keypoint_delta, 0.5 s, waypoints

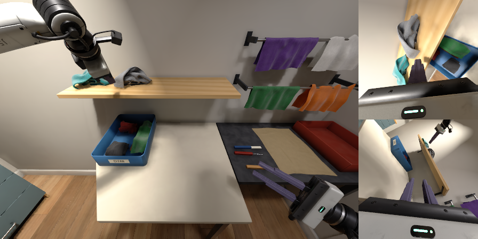R 278 392 222, -74 0 68, 34 -87 36, 29. L -278 172 484, -18 72 67, 46 66 -59, 0. Base. Head 0 38. Camera 576, 0 61 79, 100 0 0

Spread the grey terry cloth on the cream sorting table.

R500500500 L491508566487497500494488509
